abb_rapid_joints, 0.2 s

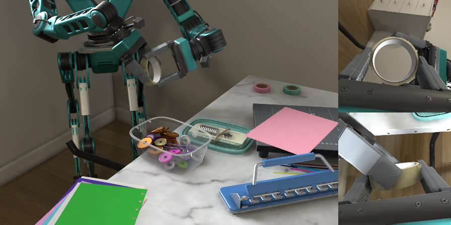R joints 60 -4 -43 60 -126 75 -14, 583 112 858, 21 59 -78, 85 -51 -15, 84. L joints 45 21 -17 61 -84 82 10, 586 123 862, 15 -93 -33, -3 -34 94, 84. Torso joints 112. Camera 1710 -60 1271, -88 18 -44, 20 98 -1
T_ROB_R: MoveAbsJ [59.9,-4.5,-42.8,60.1,-125.8,74.7,-13.8], vmax, fine, tool0;
T_ROB_R: g_MoveTo 83.9;
T_ROB_L: MoveAbsJ [44.7,20.9,-17.4,60.9,-84.1,81.8,10.4], vmax, fine, tool0;
T_ROB_L: g_MoveTo 83.9;
Set_torso [112.2];

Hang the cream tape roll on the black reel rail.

T_ROB_R: g_MoveTo 74.0;
T_ROB_L: g_MoveTo 94.0;
